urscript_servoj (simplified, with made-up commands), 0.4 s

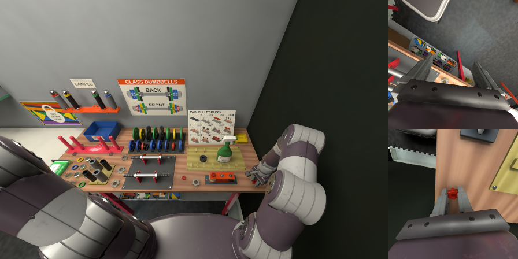R joints 31 32 36 98 1 15 38, 357 -367 769, 0 0 -100, 94 35 0, 25. L joints 64 3 24 133 0 21 -39, 166 401 903, 0 0 -100, -42 91 0, 94. Torso joints 660. Base. Camera 23 -1 1540, 71 0 -70, 0 -100 0
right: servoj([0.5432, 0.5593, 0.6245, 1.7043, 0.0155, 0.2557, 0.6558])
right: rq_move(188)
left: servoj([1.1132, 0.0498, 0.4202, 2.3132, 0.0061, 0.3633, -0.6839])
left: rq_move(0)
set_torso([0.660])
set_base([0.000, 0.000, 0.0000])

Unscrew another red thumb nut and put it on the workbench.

right: servoj([0.5432, 0.5778, 0.6349, 1.6953, 0.0069, 0.2274, 0.6869])
right: rq_move(255)
left: servoj([1.1115, 0.0493, 0.4204, 2.3137, 0.0037, 0.3627, -0.6801])
